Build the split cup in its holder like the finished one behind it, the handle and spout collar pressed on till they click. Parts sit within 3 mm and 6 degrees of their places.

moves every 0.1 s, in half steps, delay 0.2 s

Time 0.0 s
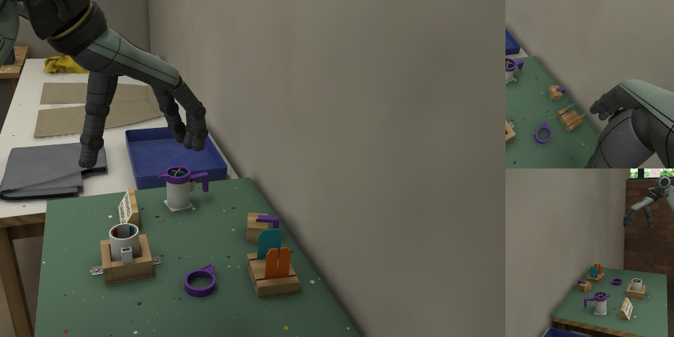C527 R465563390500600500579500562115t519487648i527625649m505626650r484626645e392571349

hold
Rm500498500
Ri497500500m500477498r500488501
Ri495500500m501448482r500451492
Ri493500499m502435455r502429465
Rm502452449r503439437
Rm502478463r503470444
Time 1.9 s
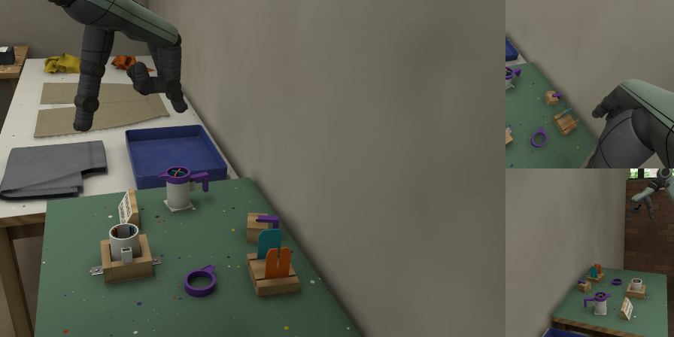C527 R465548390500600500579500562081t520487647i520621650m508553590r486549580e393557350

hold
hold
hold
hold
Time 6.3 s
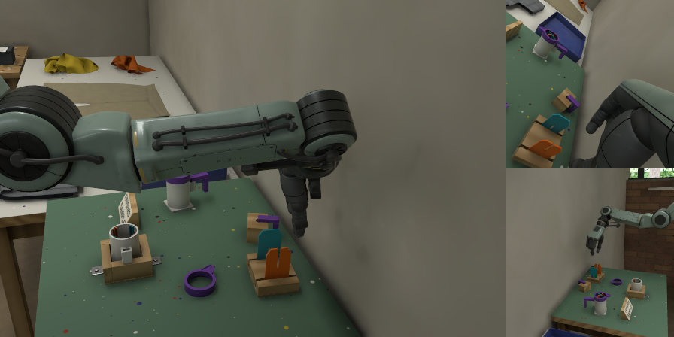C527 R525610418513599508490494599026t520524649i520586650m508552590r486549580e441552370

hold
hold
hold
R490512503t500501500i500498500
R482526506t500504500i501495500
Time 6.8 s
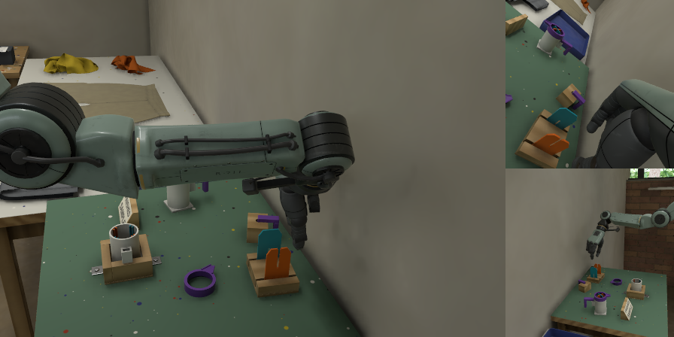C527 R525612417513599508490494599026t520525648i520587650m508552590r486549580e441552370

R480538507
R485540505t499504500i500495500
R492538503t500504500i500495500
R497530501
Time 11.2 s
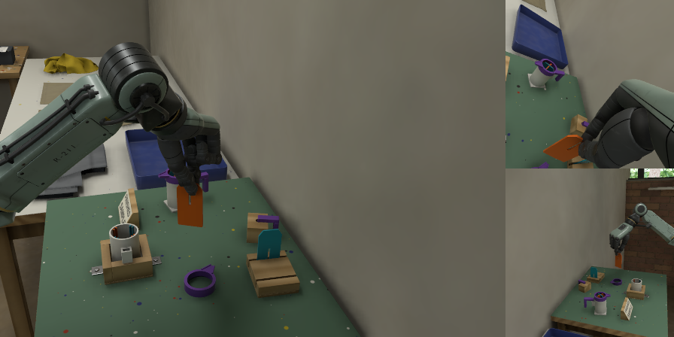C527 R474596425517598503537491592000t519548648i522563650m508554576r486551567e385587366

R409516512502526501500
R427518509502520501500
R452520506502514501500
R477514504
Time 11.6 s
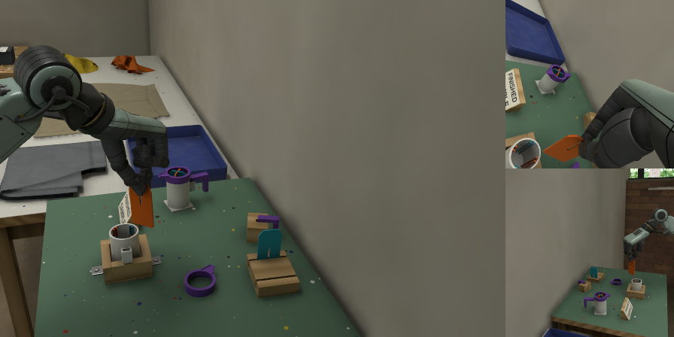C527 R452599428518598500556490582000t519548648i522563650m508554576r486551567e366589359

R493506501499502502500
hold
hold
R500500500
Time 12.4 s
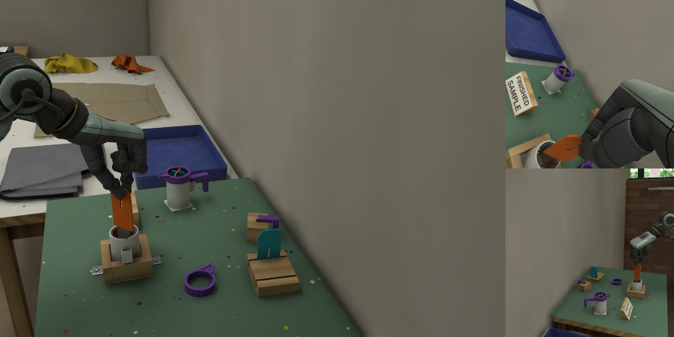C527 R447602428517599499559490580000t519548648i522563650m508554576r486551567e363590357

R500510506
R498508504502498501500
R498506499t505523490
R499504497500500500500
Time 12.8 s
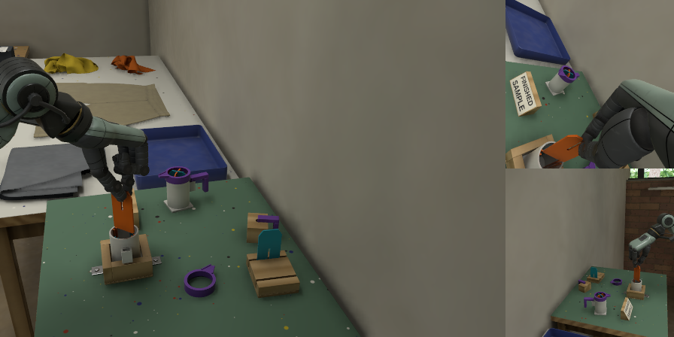C527 R447604430516599500557491582000t519548648i522563650m508554576r486551567e363590358

R499504497
R498506499
R500508500
R502508501
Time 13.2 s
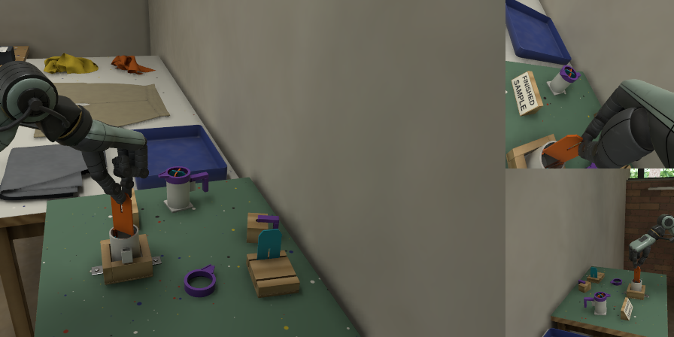C527 R447605429516599500557491582000t520547648i522563650m508554576r486551567e363590357

R500508500
hold
hold
hold
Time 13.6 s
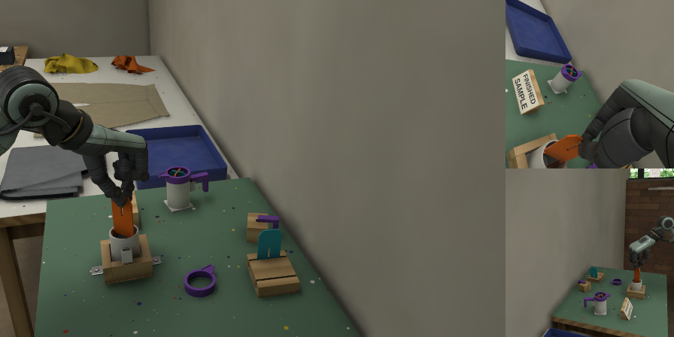C527 R447607429516599500557491582000t520547648i522563650m508554576r486551567e362590357

R500516500
R500532500
R500544500
R500548500
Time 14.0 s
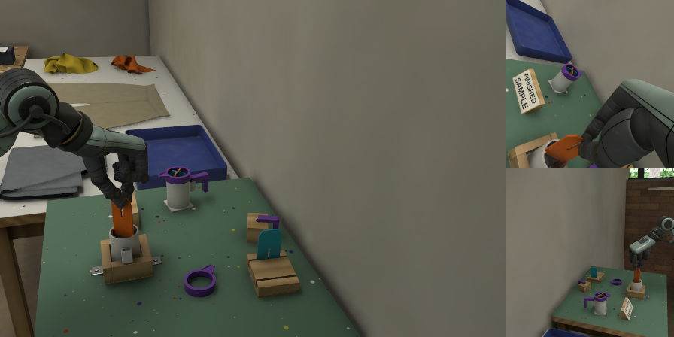C527 R447609429516599500557491582000t520547648i522563650m508554576r486551567e361590356

R500544500
R500536500
R500526500
R500520500
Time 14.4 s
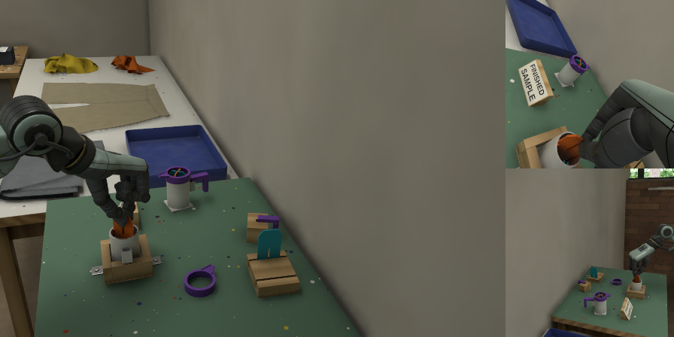C527 R447620430516599500557491582000t520547648i522563650m508554576r486551567e358589354

R500510500
hold
hold
R500500500t502512496i502488495
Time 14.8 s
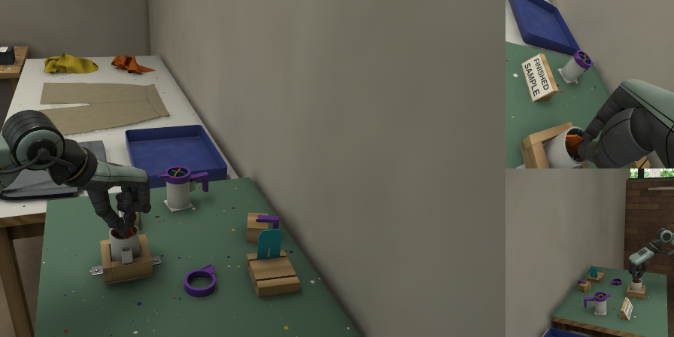C527 R447623430516599500557491582000t520547648i522563650m508554576r486551567e357589353

Rt500501500i500499500
Rt500499500i500501500
hold
Rt500499499i500500499
Ri500501500
Rt500496500i499505500m500500501r500500501
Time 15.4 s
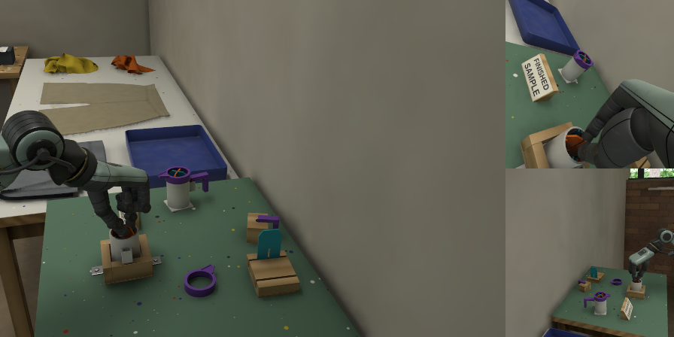C527 R447623430516599500557491582000t519545648i522565650m508554576r486551567e357589353

Rt501491501i499511500m500501504r500498506
Rm500498508
Rt500496500i499506500m500496507r500499506
Rt500498500m500498507r500499507
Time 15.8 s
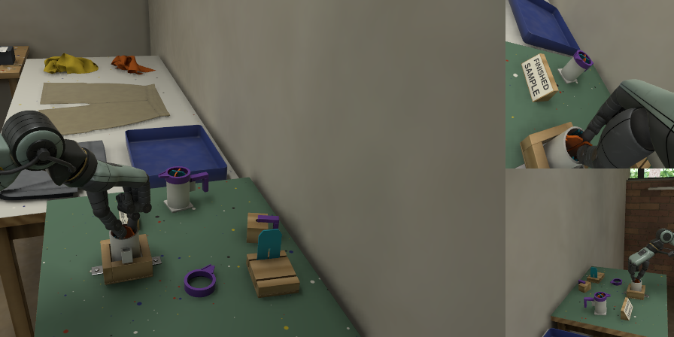C527 R447623430516599500557491582005t520539648i521573650m508554580r487549572e357589353

Rt499498501i499502501m500500506r500499506
R500490500t500497501
R500470500r500500502
R506458500503508499500t500499500
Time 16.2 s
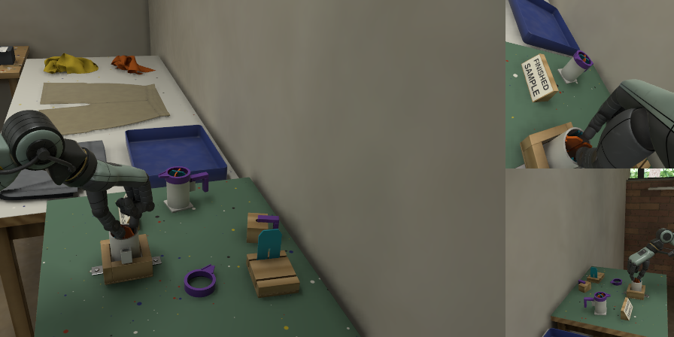C527 R447622430516599500557491582007t519538649i521575650m508552588r487548579e358589353

R519458501504520500500t500501500
R527466502506530500500
R531476504507534499500
R532486502508536497500
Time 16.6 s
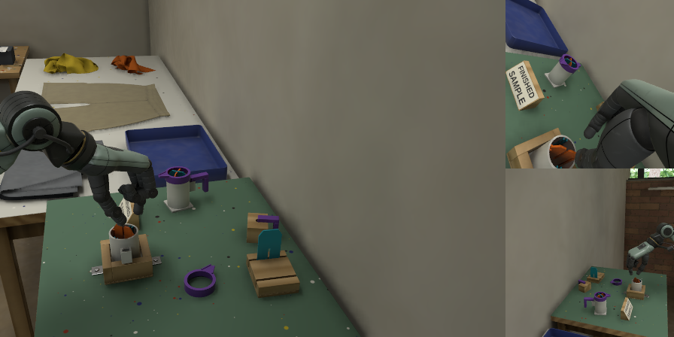C527 R452613430516599501570488571008t520537649i521575650m508552589r487548580e360590355

R532490502508536497500
R530492501507536499500
R529494503507536499500
R532496502507534499500
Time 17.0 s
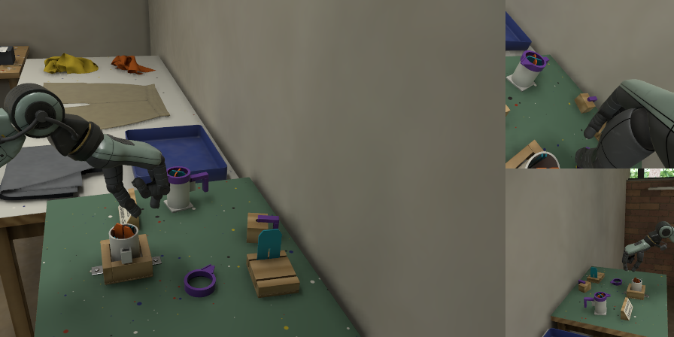C527 R459610430518598502586483548007t520537649i521575650m508552589r487548580e363590358

R532496502507534499500
R532496502508536497500
R531498504506536496500
R529498503507534499500
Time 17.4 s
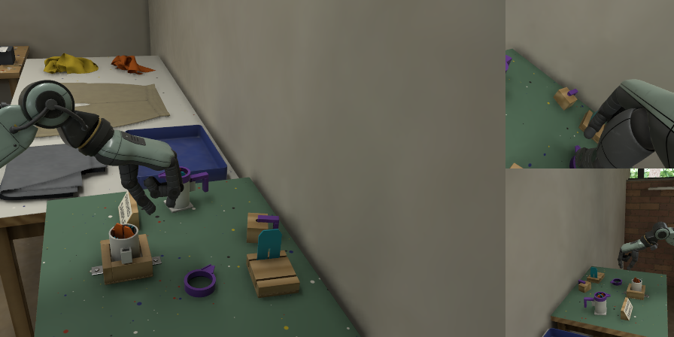C527 R466610431520598503596480521007t520537649i521575650m508552589r487548580e368589362

R530498501507536499500
R532500502507536499500
R531500504507534499500
R531500504507534499500
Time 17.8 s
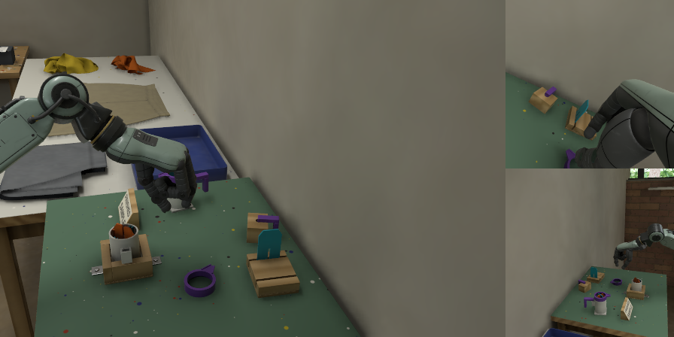C527 R472610431521598503598479497007t520537649i521575650m508552589r487548580e373588368

R529500503507536499500
R530502501507536499500
R532502502507534499500
R531500504507534499500
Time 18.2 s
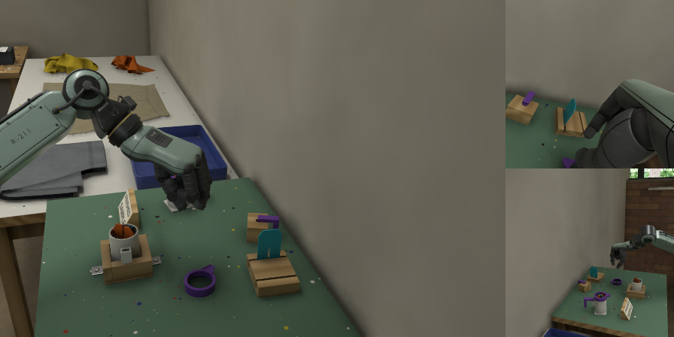C527 R479610432523597503593479469007t520537649i521575650m508552589r487548580e380586375

R531500504507536499500
R531500504507536499500
R530500501505536498500
R530502501505536498500
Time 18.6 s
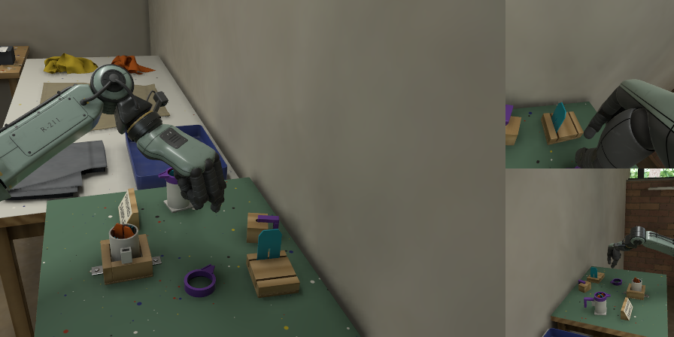C527 R486610433525597502580481444007t520537649i521575650m508552589r487548580e388583384

R531502504507534499500
R532500502509534499500
R532500502509534499500
R531502504507536499500
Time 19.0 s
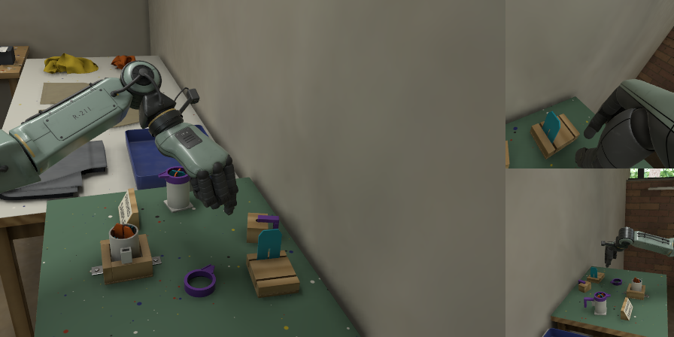C527 R494611433526596501559484421007t520537649i521575650m508552589r487548580e397577393

R531502504507536499500
R532500502507534499500
R532500502507534499500
R529502503507534499500
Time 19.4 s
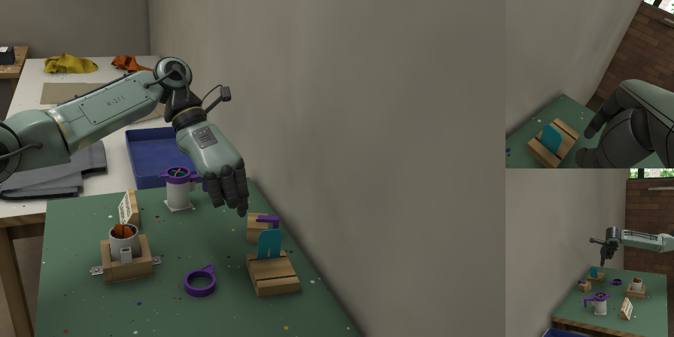C527 R501611434528596499535489407007t520537649i521575650m508552589r487548580e407568401

R527504502509532499500
R523504503506526500500
R514506502504516500500
R508506501503508499500
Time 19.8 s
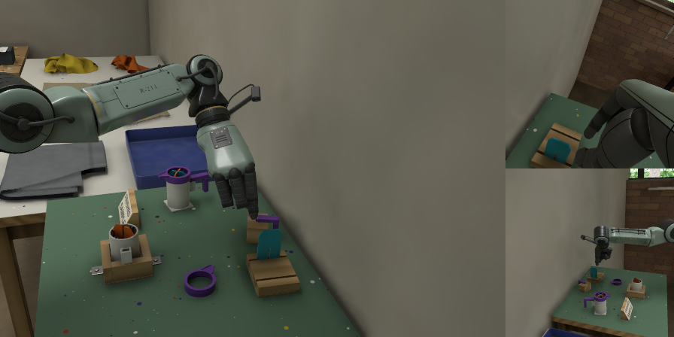C527 R506612434528596497515493401007t520537649i521575650m508552589r487548580e418557408

R503504499
hold
hold
hold
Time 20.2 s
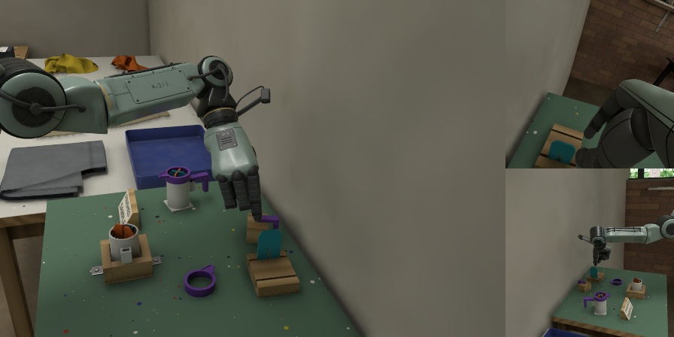C527 R507613434528596497511494401007t520537649i521575650m508552589r487548580e419555409

R510512496
R520524493
R523534492
R520538493
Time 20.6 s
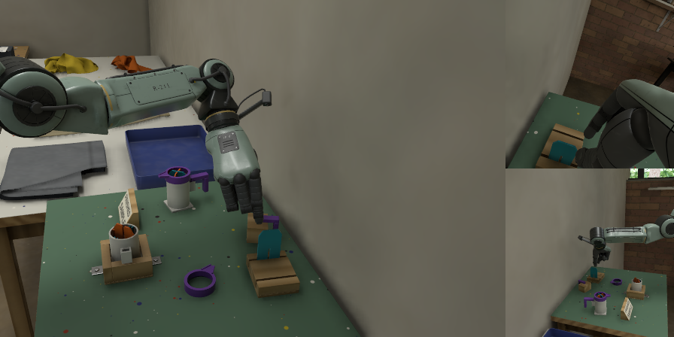C527 R509616433528596497511494401007t520537649i521575650m508552589r487548580e421553409

R510536496
R503528499
R497516501
hold
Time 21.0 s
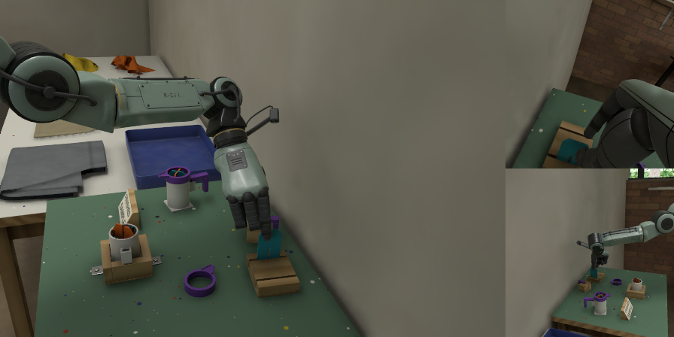C527 R512624432528596497511494401007t520537649i521575650m508552589r487548580e425548410

R500500500
hold
Rt500502500i501497500
Rt500505500i501494500
Rt500505500i501494500
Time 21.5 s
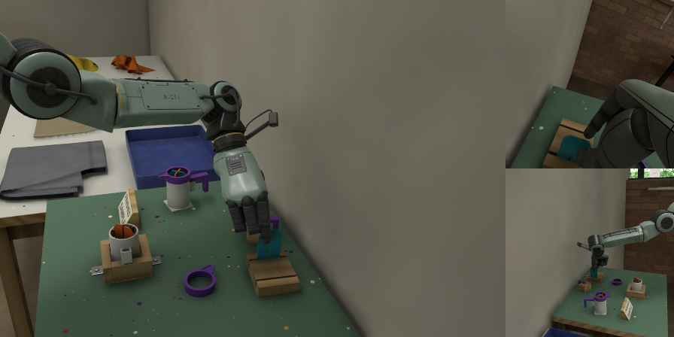C527 R512624432528596497511494401006t520538649i521574651m508552589r487548580e425548411

Rt500505500i501494500
Rt500505500i501494500
Rt500505500i501494500
Rt499505500i500495500
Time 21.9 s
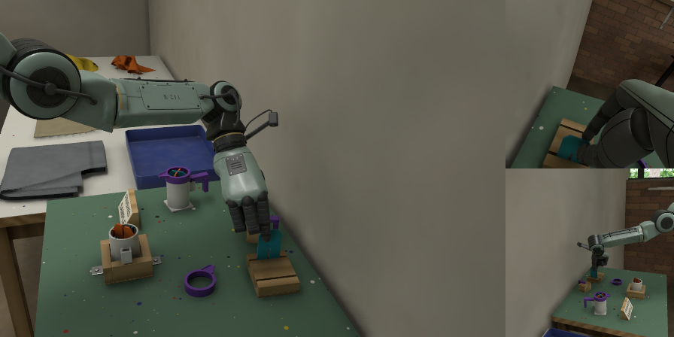C527 R512624432528596497511494401000t520544649i522567651m508552589r487548580e425548411

Rt500503500
Rt501509497i502489496m500500499r500500499
Rt502519492i503481492m500500496r500500496
R500498500t503527488i504475488
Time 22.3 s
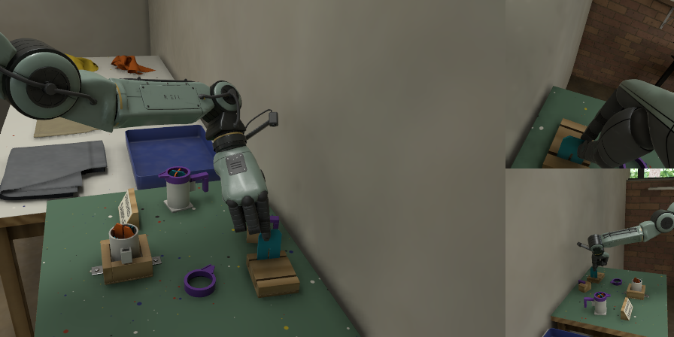C527 R512624432528596497511494401000t519546650i522563651m508553589r487548580e425548411

R500482500i504479490m500500496r500500496
R498464499m500500496r500500497
R496452500500498500500m500500496r500500497
R489448500500496500500t504525490i504477489m500500496r500500497
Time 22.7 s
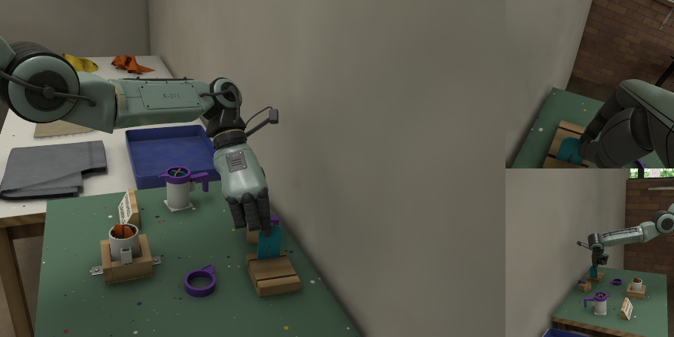C527 R512620432528596497511494401000t519547648i523562650m508553584r487549575e424551409

R477452497500492500500m500500496r500501497
R467462495498488499500
R458466496498486499500t504524490m500500497r500501497
R450470497498484499500
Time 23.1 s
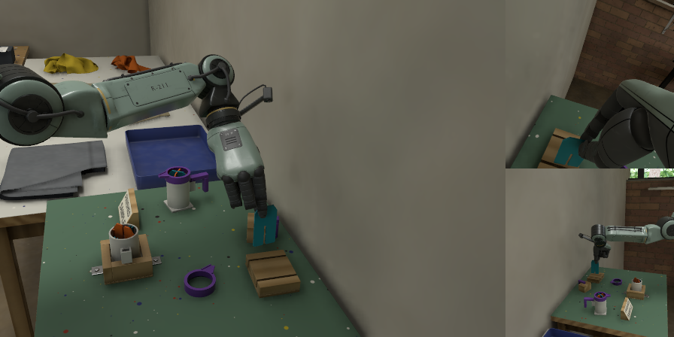C527 R507610432528596499517494402000t519548648i523563650m508553579r487549571e417560405

R442474494498482499500m500501498r500501497
R436476493497478501500
R431478493497476501500
R423482492498474499500
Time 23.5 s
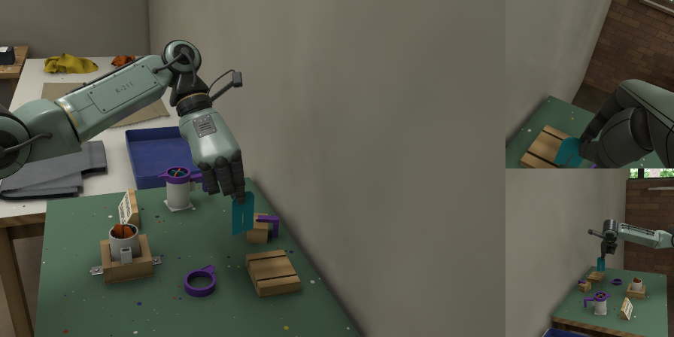C527 R493602431528596503534493406000t519548648i523563650m508554576r487551568e405571399

R415484491498472499500
R409482491498470499500
R404482491498468499500
R402486492498466499500
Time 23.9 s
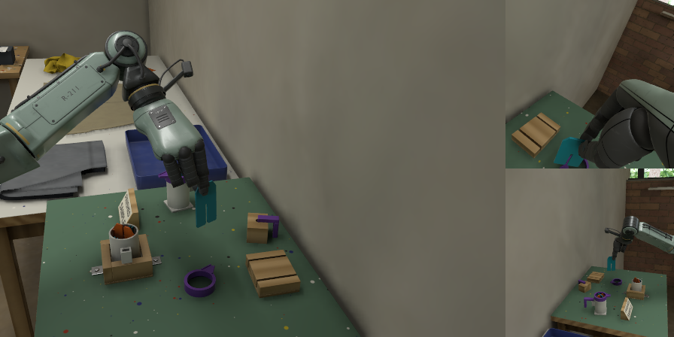C527 R476599429528596508551492414000t519548648i523563650m508554576r487551568e389581389

R402488492497466501500
R406492492497468501500
R412500492498470499500
R429510493498474499500
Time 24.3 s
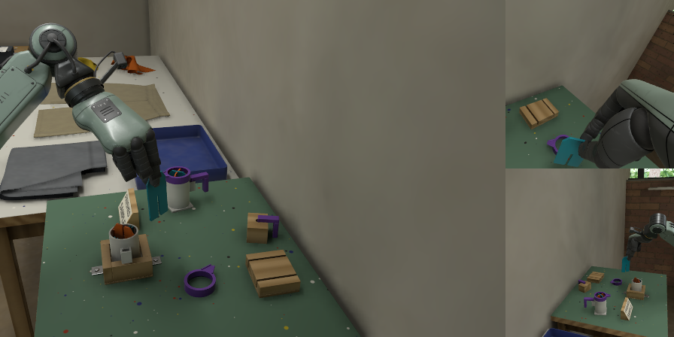C527 R454595428526596513571491430000t519548648i523563650m508554576r487551568e375587375

R457520495499484502500t505524490r500501500
R480520501499492502500
R495512502
hold
